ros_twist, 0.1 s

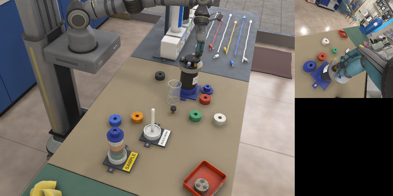R 627 37 201, -1 0 -100, 15 -99 0, 19, tips 13 23 104, 18 55 105, 3 54 105. Base. Camera 783 -994 830, -27 70 -66, 93 37 1

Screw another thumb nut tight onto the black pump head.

twist: {linear: {x: 0.000, y: 0.000, z: 0.000}, angular: {x: -0.01, y: 0.00, z: 0.57}}
gripper: {position: 0.020}
thumb: {thumb_x: 0.000, thumb_y: -0.009, thumb_z: 0.000}
index: {index_x: 0.001, index_y: 0.010, index_z: 0.000}
middle: {middle_x: 0.000, middle_y: 0.000, middle_z: 0.000}
cmd_vel: {linear: {x: 0.000, y: 0.000}, angular: {z: 0.00}}
